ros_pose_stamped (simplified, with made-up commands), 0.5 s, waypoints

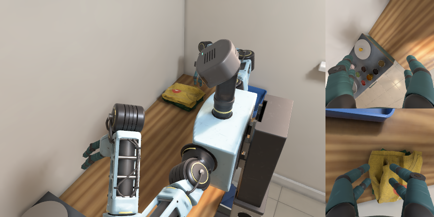R 340 -617 109, 2 25 -97, 6 96 26, 41, tips 19 -29 131, 19 29 131, -19 29 131, -19 -29 131. L 298 311 402, 42 3 -91, -75 -56 -37, 112, tips 19 66 131, 19 -66 131, -19 -66 131, -19 67 131. Base. Camera -82 653 987, 37 -68 -63, -89 -45 -4
right_pose: {position: {x: 0.3395, y: -0.6171, z: 0.1090}, orientation: {x: 0.033, y: 0.991, z: 0.129, w: 0.004}}
right_gripper: {position: 0.0412}
right_thumb: {thumb_x: 0.0186, thumb_y: -0.0287, thumb_z: 0.1312}
right_index: {index_x: 0.0186, index_y: 0.0287, index_z: 0.1310}
right_middle: {middle_x: -0.0186, middle_y: 0.0288, middle_z: 0.1309}
right_ring: {ring_x: -0.0186, ring_y: -0.0285, ring_z: 0.1312}
left_pose: {position: {x: 0.2978, y: 0.3106, z: 0.4015}, orientation: {x: -0.863, y: 0.456, z: -0.185, w: 0.115}}
left_gripper: {position: 0.1117}
left_thumb: {thumb_x: 0.0191, thumb_y: 0.0655, thumb_z: 0.1309}
left_index: {index_x: 0.0186, index_y: -0.0658, index_z: 0.1311}
left_middle: {middle_x: -0.0186, middle_y: -0.0662, middle_z: 0.1309}
left_ring: {ring_x: -0.0186, ring_y: 0.0666, ring_z: 0.1313}
base: {forward: 0.0000, left: 0.0000, turn_left: 0.000}

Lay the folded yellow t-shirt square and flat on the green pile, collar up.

right_pose: {position: {x: 0.3433, y: -0.6360, z: 0.0728}, orientation: {x: 0.031, y: 0.981, z: 0.190, w: 0.004}}
right_thumb: {thumb_x: 0.0186, thumb_y: -0.0288, thumb_z: 0.1312}
right_index: {index_x: 0.0186, index_y: 0.0286, index_z: 0.1311}
right_middle: {middle_x: -0.0186, middle_y: 0.0295, middle_z: 0.1310}
right_ring: {ring_x: -0.0186, ring_y: -0.0288, ring_z: 0.1312}
left_pose: {position: {x: 0.2980, y: 0.3106, z: 0.4014}, orientation: {x: -0.863, y: 0.456, z: -0.185, w: 0.114}}
left_thumb: {thumb_x: 0.0190, thumb_y: 0.0657, thumb_z: 0.1309}
left_index: {index_x: 0.0186, index_y: -0.0660, index_z: 0.1314}
left_middle: {middle_x: -0.0186, middle_y: -0.0656, middle_z: 0.1312}
left_ring: {ring_x: -0.0186, ring_y: 0.0665, ring_z: 0.1314}
